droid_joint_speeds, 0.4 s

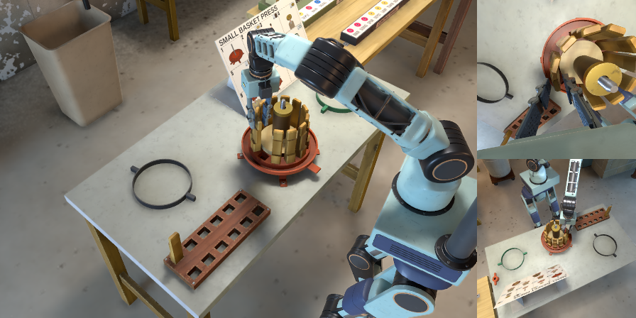R joints -32 50 -59 99 50 61 -4, 534 -80 190, 0 0 -100, -66 -75 0, 30. Torso joints 409. Base. Camera 77 817 1176, 33 -56 -76, -87 -50 -1

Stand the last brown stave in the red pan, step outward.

[-0.12, -0.08, -0.15, -0.05, -0.08, 0.16, 0.16, 0.78, -0.002, 0.000, 0.000, 0.000]
